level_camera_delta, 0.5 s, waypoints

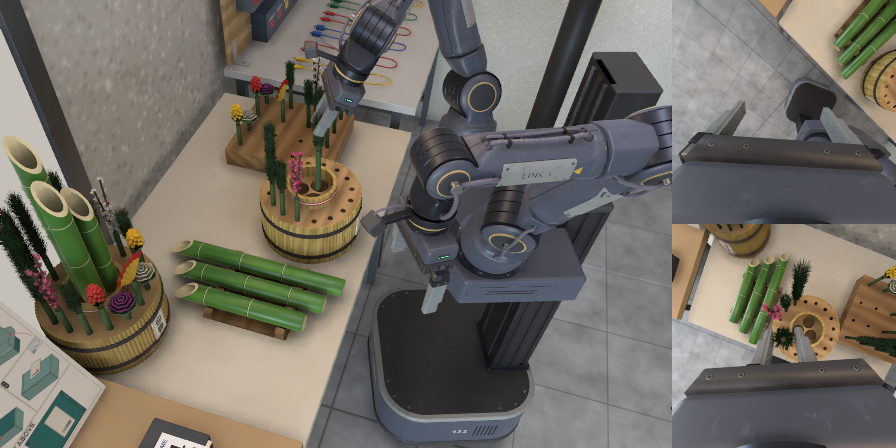R -10 750 948, -43 90 -6, -16 -1 99, 30. L 141 709 541, -3 100 -1, -31 0 95, 110. Base. Camera 1142, 2 74 67, 100 -3 0

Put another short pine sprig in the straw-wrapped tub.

R493545470500512501496 L500500499500500500500 B500500500
